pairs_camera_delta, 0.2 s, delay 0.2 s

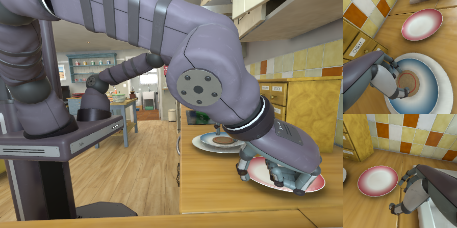R 176 115 320, 13 79 60, 98 0 -21, 38, tips 15 5 139, 15 80 141, 7 35 80, -9 33 70, -22 32 63. L 201 75 629, -16 95 28, -84 -28 47, 29, tips 14 -10 140, 15 -73 141, 7 -35 80, -9 -32 70, -22 -32 63. Camera 231, -4 -98 -17

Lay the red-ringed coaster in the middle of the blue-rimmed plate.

R: position x=+0 y=+0 z=+0 grip=+1 thumb thumb_x=+0 thumb_y=+0 thumb_z=+0 index index_x=+0 index_y=+0 index_z=+0 middle middle_x=+0 middle_y=-1 middle_z=+0 ring ring_x=+0 ring_y=+0 ring_z=-1 little little_x=+0 little_y=-1 little_z=+0 | L: position x=+3 y=-14 z=-3 rotation rx=+0.2 ry=-0.1 rz=+0.3 grip=+1 thumb thumb_x=+0 thumb_y=+0 thumb_z=+0 index index_x=+1 index_y=-1 index_z=+0 middle middle_x=+0 middle_y=+0 middle_z=+0 ring ring_x=+0 ring_y=+0 ring_z=+0 little little_x=+0 little_y=+0 little_z=-1
